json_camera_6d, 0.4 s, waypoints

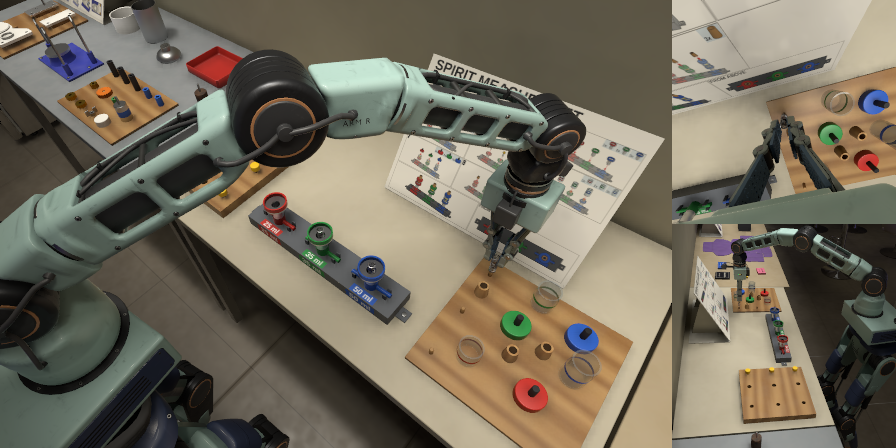R 290 52 768, 7 62 78, 75 49 -45, 13. Base. Camera 1587, -6 -62 -78
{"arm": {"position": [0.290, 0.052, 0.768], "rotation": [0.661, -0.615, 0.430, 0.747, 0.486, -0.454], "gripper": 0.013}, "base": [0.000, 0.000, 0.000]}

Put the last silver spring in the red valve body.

{"arm": {"position": [0.153, -0.019, 0.749], "rotation": [0.661, -0.614, 0.431, 0.747, 0.486, -0.453], "gripper": 0.000}, "base": [0.000, 0.000, 0.000]}
